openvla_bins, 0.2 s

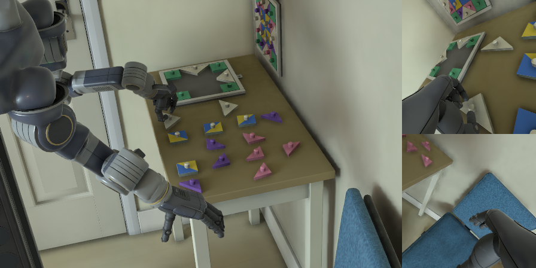R -21 215 1359, 9 84 54, 97 -19 13, 96, tips 15 -12 123, 21 106 124, 4 106 125, -13 107 122, -28 104 102. L -102 -54 1930, 10 82 57, -45 55 -70, 11, tips 18 -28 106, 17 -66 108, 6 -44 74, -10 -40 66, -21 -39 59. Base. Camera 1001, -9 -84 -54

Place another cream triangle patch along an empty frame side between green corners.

128 128 128 128 128 128 255 128 128 128 128 128 128 128 128 128 128 128 128 128 128 128 129 134 132 128 128 128 15 128 125 128 129 131 128 128 128 128 128 128 128 128 128 128 128 128 128
